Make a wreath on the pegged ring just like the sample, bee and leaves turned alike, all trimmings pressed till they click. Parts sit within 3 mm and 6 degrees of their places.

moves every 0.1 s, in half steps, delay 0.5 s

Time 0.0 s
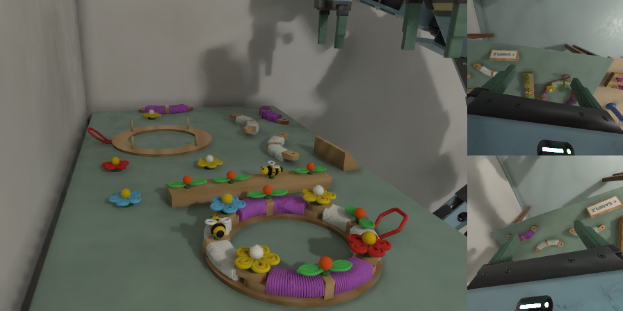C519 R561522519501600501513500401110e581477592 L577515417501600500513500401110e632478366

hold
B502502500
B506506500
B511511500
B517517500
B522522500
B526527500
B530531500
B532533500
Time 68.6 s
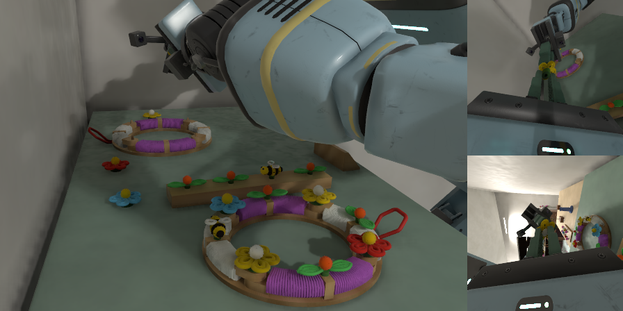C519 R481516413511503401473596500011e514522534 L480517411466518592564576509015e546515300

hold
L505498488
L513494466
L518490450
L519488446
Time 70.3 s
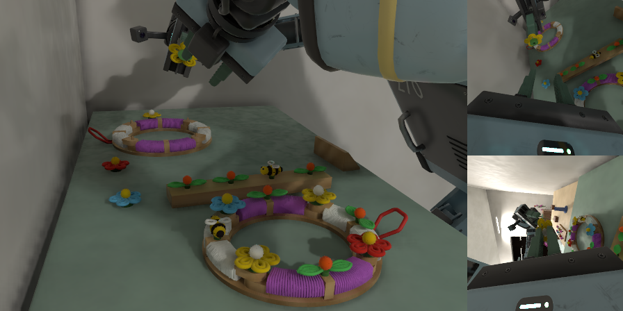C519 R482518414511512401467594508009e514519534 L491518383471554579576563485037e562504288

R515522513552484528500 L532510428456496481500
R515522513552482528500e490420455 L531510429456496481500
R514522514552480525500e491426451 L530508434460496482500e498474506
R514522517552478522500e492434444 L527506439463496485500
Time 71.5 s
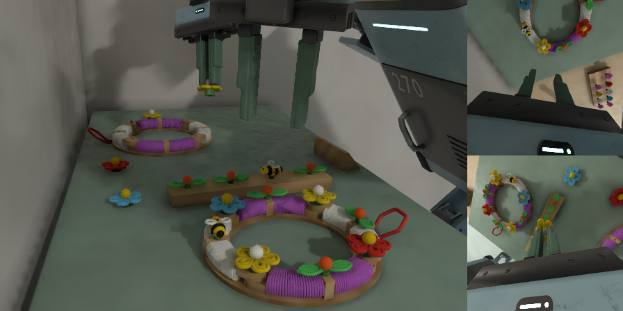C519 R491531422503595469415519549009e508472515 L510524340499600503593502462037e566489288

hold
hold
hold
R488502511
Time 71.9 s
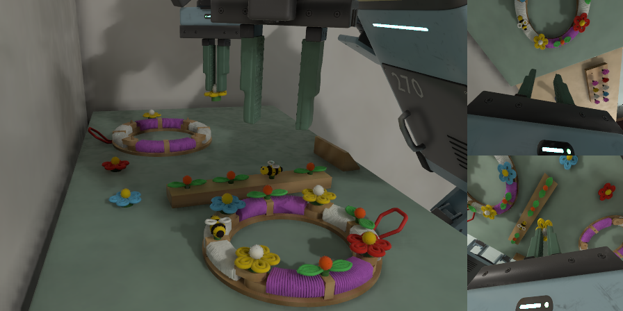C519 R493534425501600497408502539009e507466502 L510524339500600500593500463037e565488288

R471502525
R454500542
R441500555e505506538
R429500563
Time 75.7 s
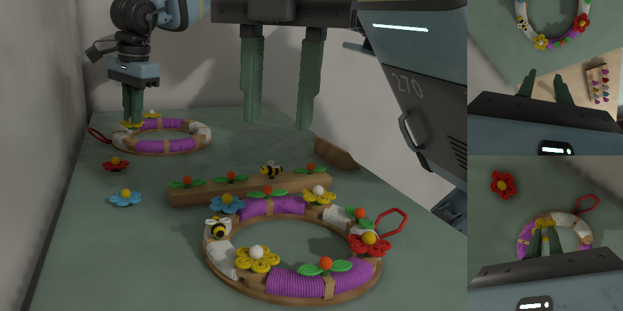C519 R447559468492600504421492561014e505485518 L510524339500600500593500463037e565489288

R502516501
R500518500
R499520502
R500520500
R500518500
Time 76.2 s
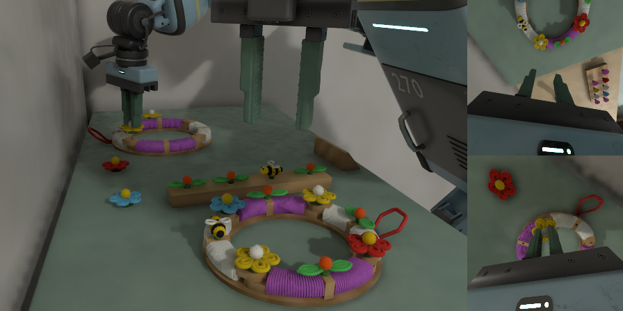C519 R446562468495600505421493561014e504487516 L510524339500600500593500463037e565489288

hold
R500506500
R500492500e503488500
R500490500
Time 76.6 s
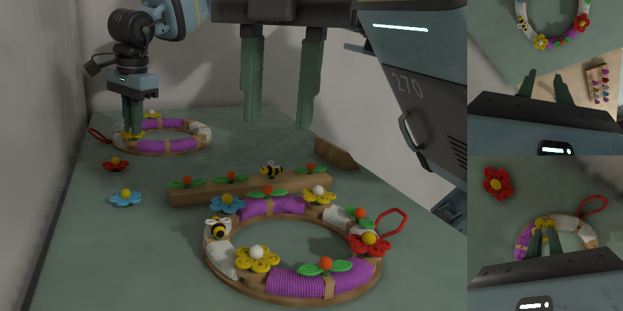C519 R446566468495600505421493561014e504489516 L510524339500600500593500463037e565489288

R500490500
hold
hold
hold
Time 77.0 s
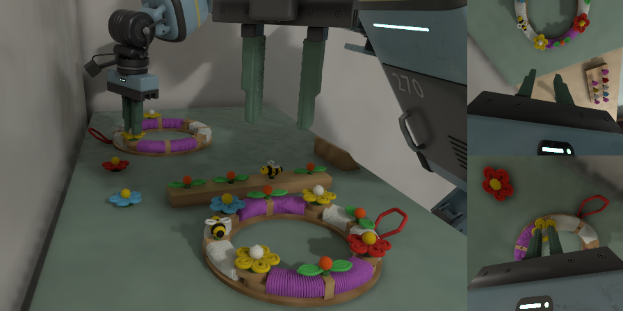C519 R446566468495600505421493561014e504489516 L510524339500600500593500463037e565489288

hold
hold
R499496502
hold
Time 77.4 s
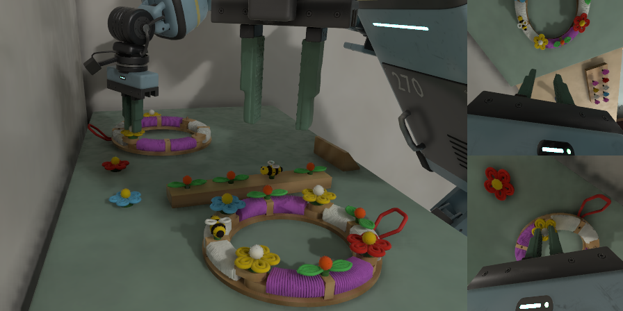C519 R447565468495600505421493561014e504488516 L510524339500600500593500463037e565488288

hold
hold
R500504500
R500510500500500500515
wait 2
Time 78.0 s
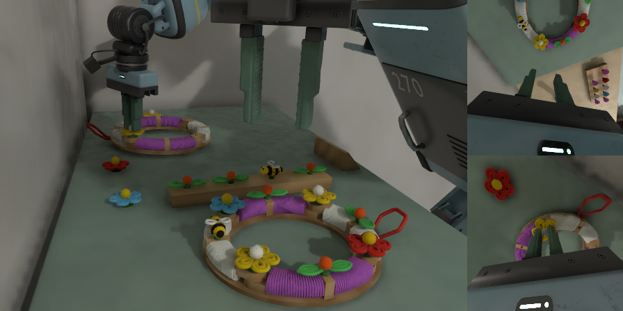C519 R446564468495600505421493561014e504487516 L510524339500600500593500463037e565488288

hold
hold
R500494500
R501486498
R501476498
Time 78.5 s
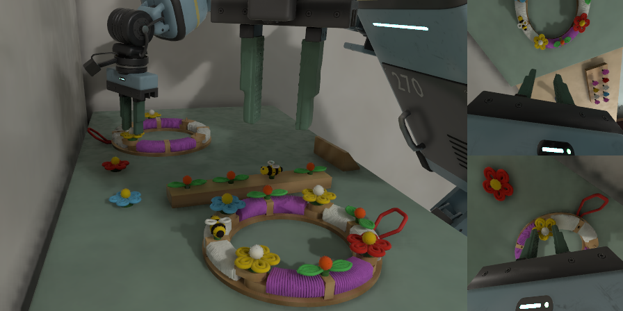C519 R446565468495600504421493561029e504488516 L510524339500600500593500463037e565488288

R501470498
R501470508
R499476523500502500500
R496488549498506499500
R496496573500508497500
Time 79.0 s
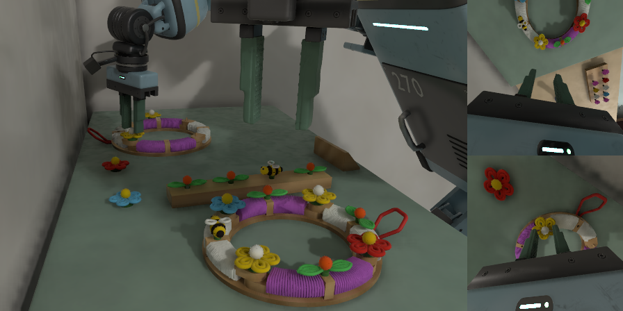C519 R446564468495600505421493561029e504487516 L510524339500600500593500463037e565488288

R493500596500510497500
R492500606498510499500e529500556
R494502610497512497500
R492500609497512497500
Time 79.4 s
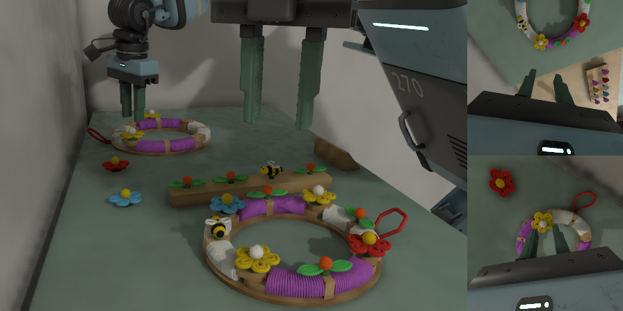C519 R446558470495600505422493562029e505485518 L510524339500600500593500463037e565488288

R492500609498512499500
R492500609498512499500
R494500607498512499500
R494502607498512499500
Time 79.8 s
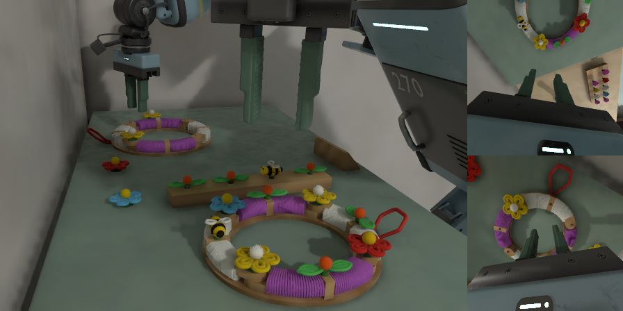C519 R445557489497600504426495567029e510485529 L510524339500600500593500463037e565488288

R493506599498510499500e508510515
R495514587498508499500e504510508
R496522564498506499500
R497530544500506500500
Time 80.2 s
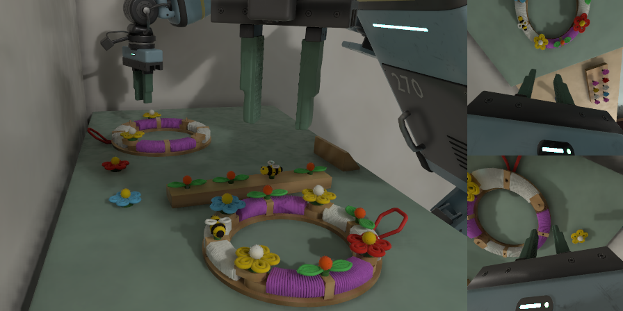C519 R444557510498600502431497573029e516488538 L510524339500600500593500463037e565489288

R496524520
R499516504
R498508499
R500506500
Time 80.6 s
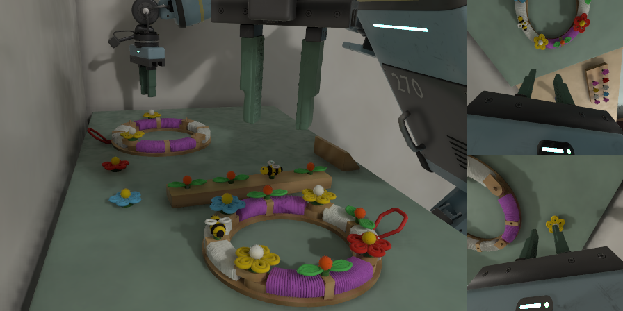C519 R443559534500600500438500579029e519491542 L510524339500600500593500463037e565489288

hold
hold
hold
hold
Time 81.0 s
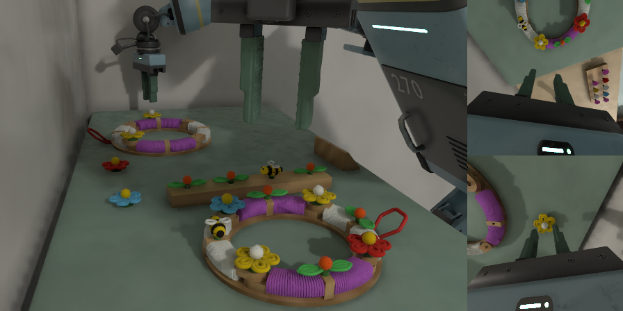C519 R442564540500600500440500580029e518494543 L510524339500600500593500463037e565489288

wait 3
R503520500500500497500
R506538500500502497500
R503540500
R502532501
R500520500
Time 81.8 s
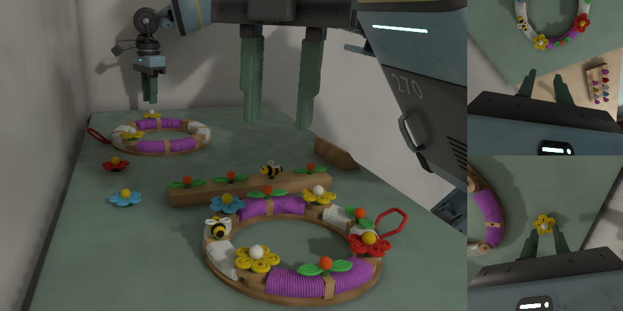C519 R442565540500600500440500580029e518494543 L510524339500600500593500463037e565489288

R500510500
hold
R500502500500500500482
hold
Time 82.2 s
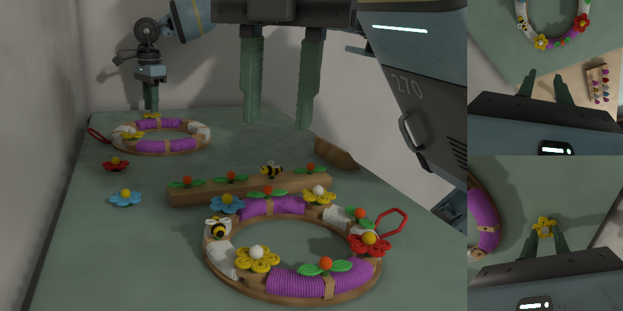C519 R443571540501600500441501581029e518497542 L510524339500600500593500463037e565489288

hold
hold
hold
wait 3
R501482498500500500497
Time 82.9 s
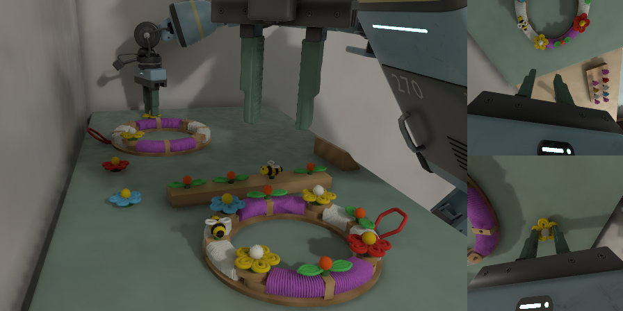C519 R443573540501600500441501581029e517498542 L510524339500600500593500463037e565489288

R503464497500498500500
R513444488500494500500
R528438473500486500500
R544442456500474500500
R560456441500466500500e544468537
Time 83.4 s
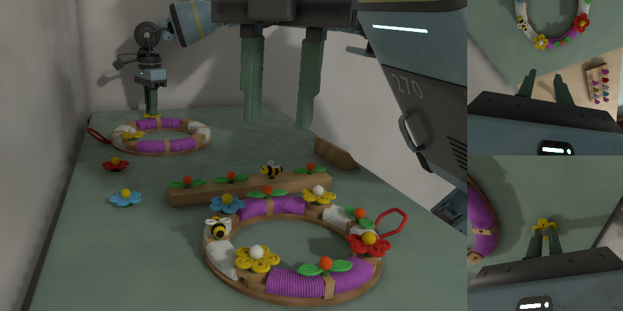C519 R443573540501600500441500581013e517498542 L510524339500600500593500463037e565489288

R569476433500462500500
R572492430500460500500
R568502432498462499500
R560504438498466499500
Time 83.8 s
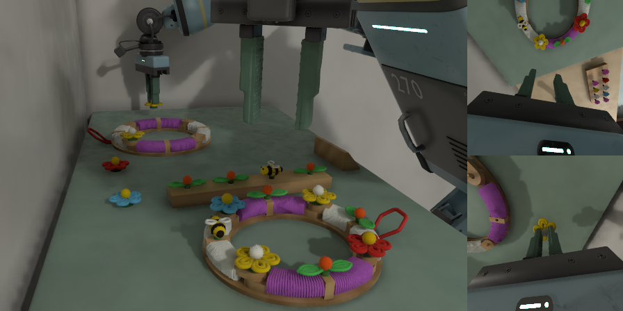C519 R446563537501600500437500577012e521493546 L510524339500600500593500463037e565489288

R550508450500472500500
R538510464500480500500
R521510478498490499500
R506512492
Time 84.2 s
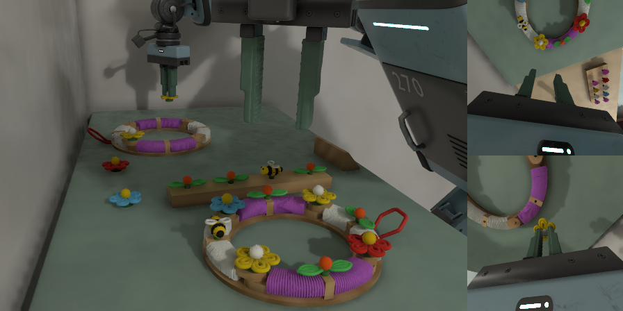C519 R460557523500600501418499557012e530488553 L510524339500600500593500463037e565488288

hold
R499504502
R500502500
hold
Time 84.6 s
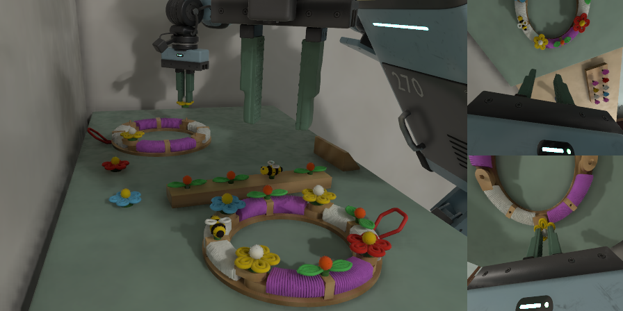C519 R471558512499600501408499538011e533489556 L510524339500600500593500463037e565488288

hold
R497510500501496498500
R496520502501494498500
R497522500e492498494
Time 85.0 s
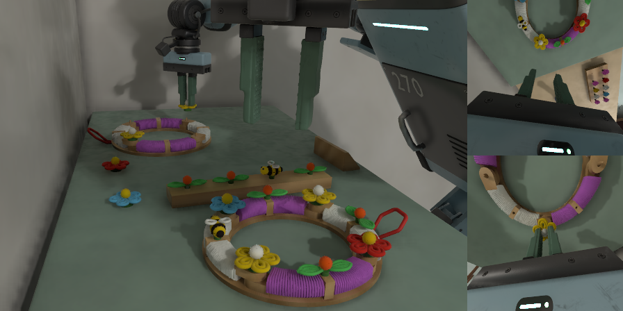C519 R472560511500600500407500537012e533490556 L510524339500600500593500463037e565488288

R498518499
R500514500
R500518500
R500520500
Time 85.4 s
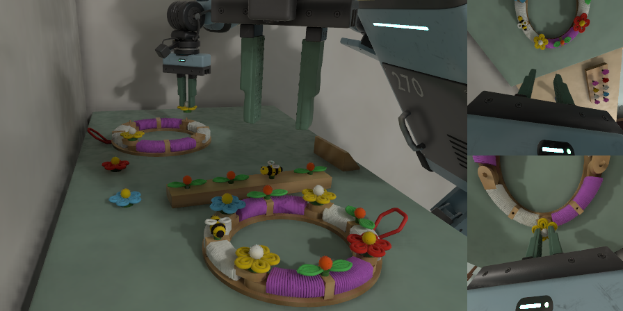C519 R472561511501600500407501536013e533490555 L510524339500600500593500463037e565488288

R500522500
R500520500
hold
R502508501
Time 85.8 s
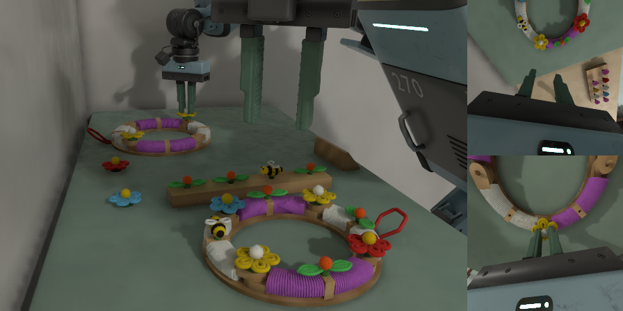C519 R472565511501600500406501535014e532490555 L510524339500600500593500463037e565488288

R502496501
R500492500
R500492500
hold
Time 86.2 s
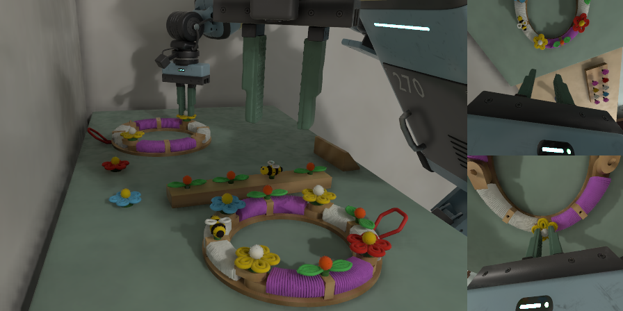C519 R471566511501600500406500535014e531491554 L511524339500600500593500463037e565488288

hold
hold
R500500500
R500502500500500500515
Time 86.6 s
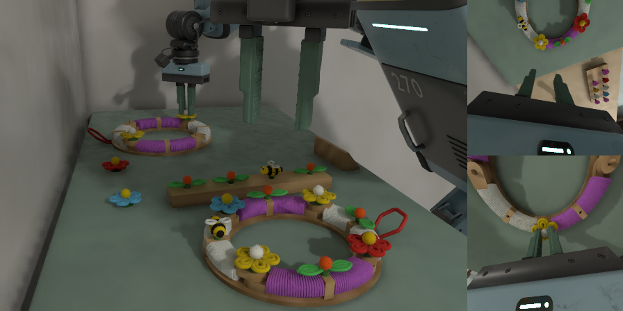C519 R471566511501600501406501535014e531491555 L510524339500600500593500463037e565488288

hold
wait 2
R500498500
R500480500
R498464493
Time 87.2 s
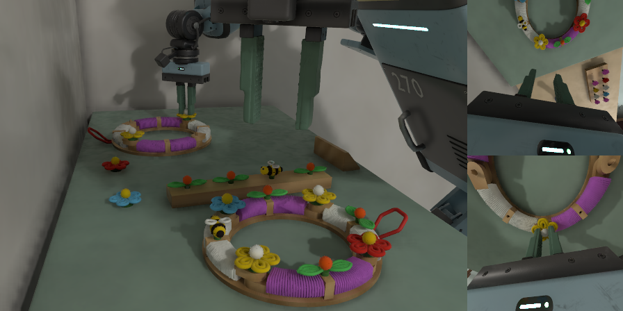C519 R471566511501600501406501535016e531491554 L510524339500600500593500463037e565488288

R488472464499492502500
R475488430500482500500e454480456
R465498405500476500500e435480435
R461500394500474500500e432484425
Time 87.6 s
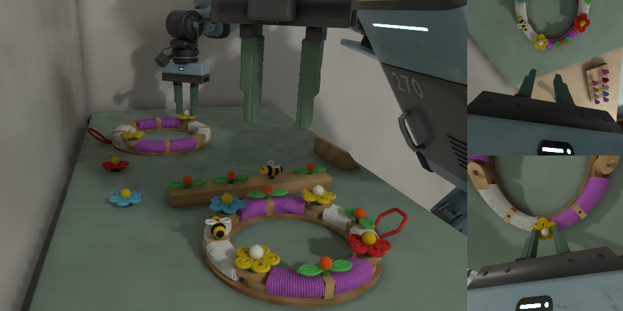C519 R471565511501600501406501535029e531491554 L510524339500600500593500463037e565488288

R462502390500474500500
R460500388499474502500
R459500390499474502500
R459500390500472500500
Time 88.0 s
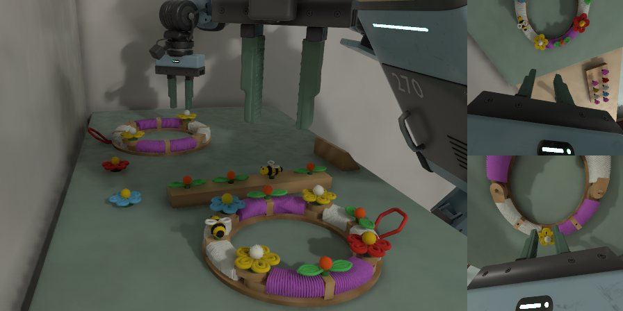C519 R468560501501600501404501527029e527488550 L510524339500600500593500463037e565489288

R460500388500472500500
R462500393499474502500e463510398
R464502399499476502500e471510400
R467504409499478502500
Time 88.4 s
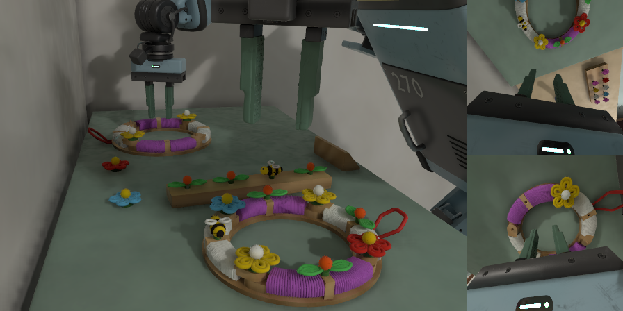C519 R459560478500600501400500507029e512486533 L510524339500600500593500463037e565488288

R474512428499482502500
R483520449500488500500
R489518475500494500500
R496514492
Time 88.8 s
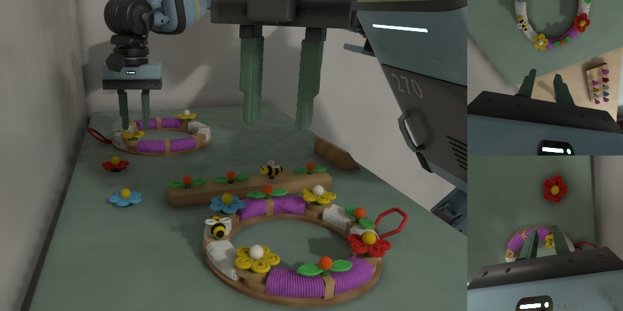C519 R450560454501600501401501487029e502488511 L510524339500600500593500463037e565489288

R497508500499500502500
R500504500
hold
hold
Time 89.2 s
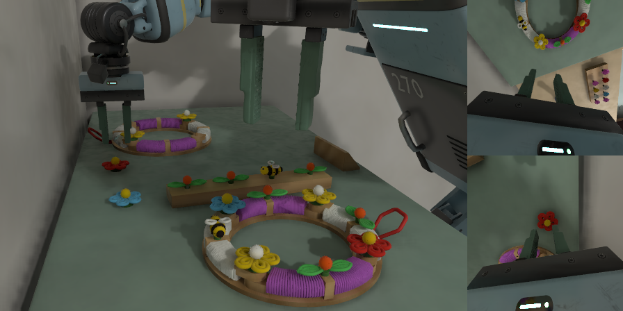C519 R445563440501600500403501475029e499492494 L510524339500600500593500463037e565489288

R499500502
hold
R499504502
R497518503
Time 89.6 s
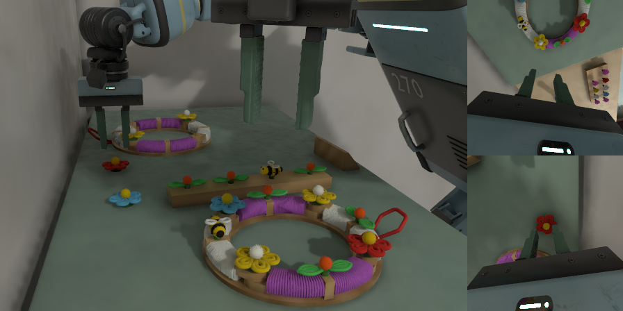C519 R444565439500600500403500475029e498494492 L510524339500600500593500463037e565489288

R496534505499502502500
R497538503
R499530502
R498518499
R498508499
R500502500
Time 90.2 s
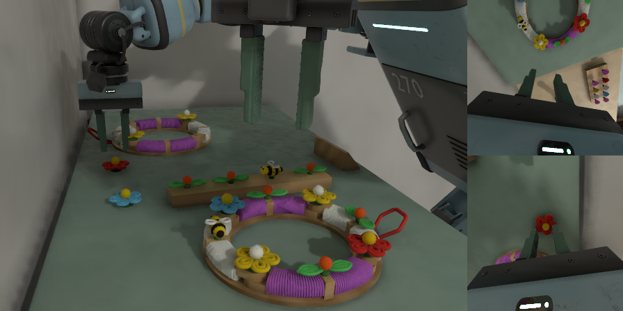C519 R444567440500600500403500475029e498495492 L510524339500600500593500463037e565489288

hold
hold
R500500500500502500482
hold
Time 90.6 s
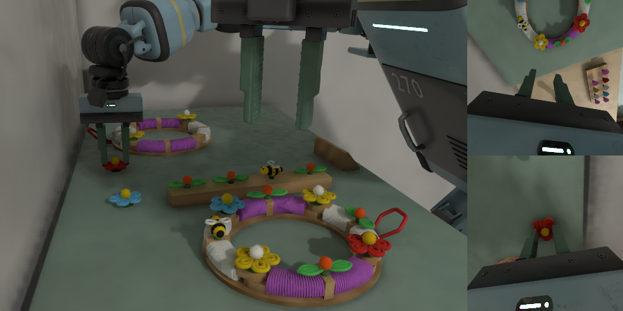C519 R444573440500600499403499476029e498498492 L510524339500600500593500463037e565489288

hold
hold
hold
R500500500500500500497
hold
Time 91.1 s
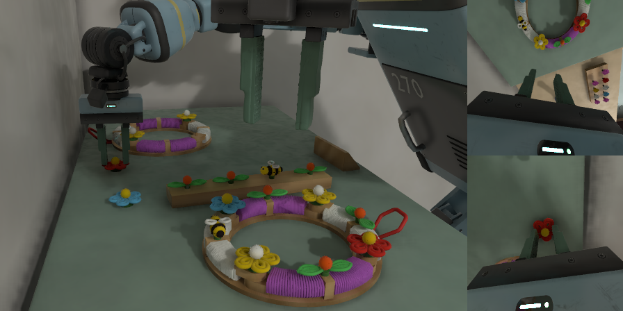C519 R444573440500600499403499476022e498499492 L510524339500600500593500463037e565489288

hold
R499480502
R499456507
R498438524
R496434549500498500500
R490446580
R487466606e514476574
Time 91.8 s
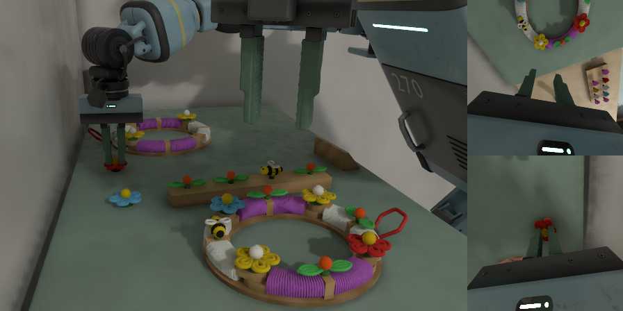C519 R444573440500600499403499477012e498499492 L510524339500600500593500463037e565489288

R486484619501500498500e519484574
R486494619
R486502622
R486498619500498500500
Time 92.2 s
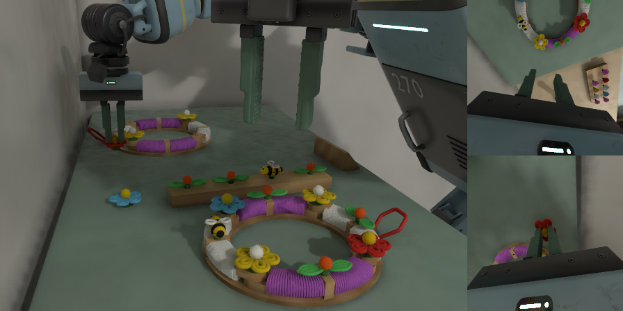C519 R443563444499600499403499476012e499492498 L510524339500600500593500463037e565489288

R489502613
R487504599
R489506582
R493508562
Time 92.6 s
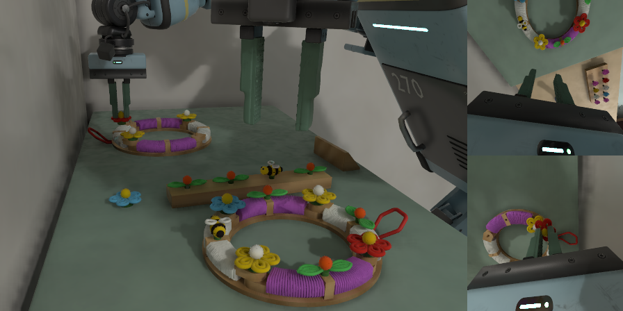C519 R441557470500600500403500476012e503489514 L510524339500600500593500463037e565489288

R497510534
R498512512
R500510500
R500506497
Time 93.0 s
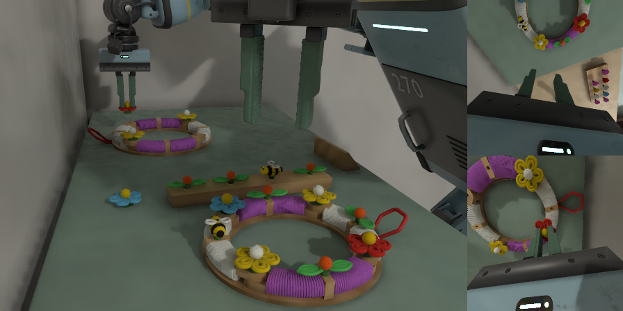C519 R438557494500600499403500475011e508491526 L510524339500600500593500463037e565489288

hold
hold
hold
R500508500502500501500e498498499
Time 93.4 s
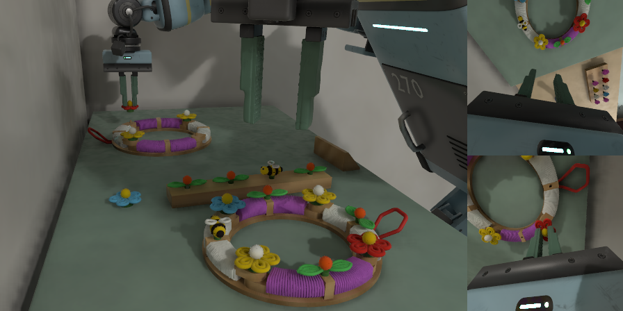C519 R437559503500600499403500475011e509493529 L510524339500600500593500463037e565489288

R500516500e497500497
R500518500e497504497
R502516501
R500516500
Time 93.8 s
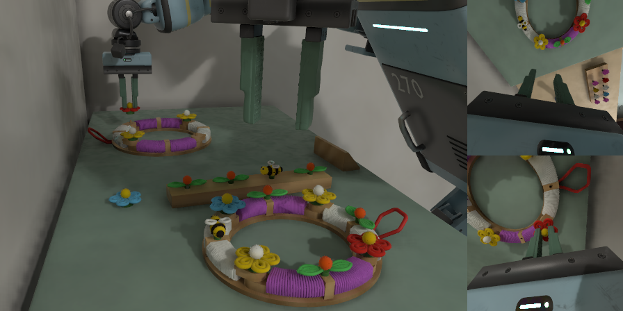C519 R437560503500600499403500475013e509493529 L510524339500600500593500463037e565489288

R500518500
R500520500
R500522500500500500506
R500518500
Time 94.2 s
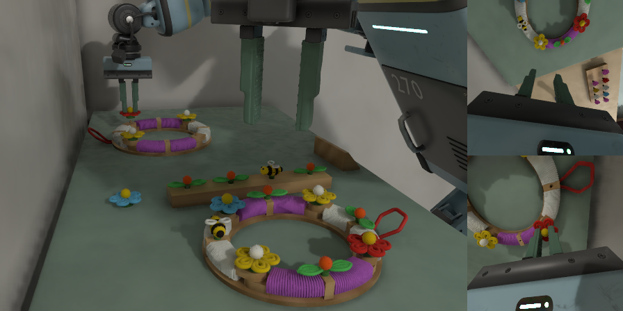C519 R437563503500600500403500475014e509493529 L510524339500600500593500463037e565489288

hold
R502506501
R502494501
R502490501
